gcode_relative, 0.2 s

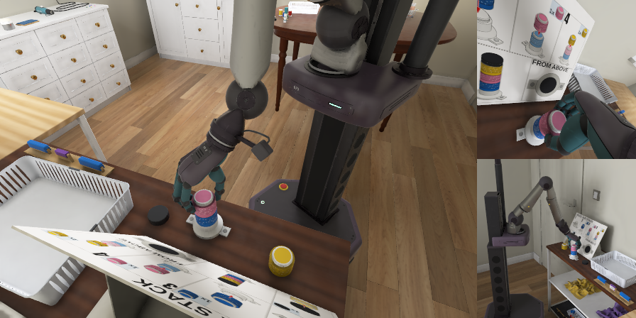R 510 28 95, 0 1 -100, 98 -22 0, 43, tips 16 17 124, 21 76 126, 4 74 125, -12 69 122, -28 71 110. Base. Camera 671 338 525, -48 -57 -67, -76 65 -1

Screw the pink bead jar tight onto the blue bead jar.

G91 G1 X1.3 Y-0.4 Z0.0 A0.3 B-0.5 C-12.5 S28.6
